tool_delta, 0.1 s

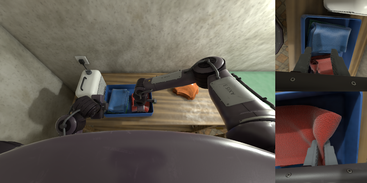R 20 730 279, 0 100 5, 1 5 -100, 11. L -191 549 217, -1 93 38, -2 -38 93, 38. Base. Head 0 60. Camera 761, 0 87 50, 100 0 0

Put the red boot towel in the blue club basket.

R499503504498500500496 L500500500 B500500500 E500500
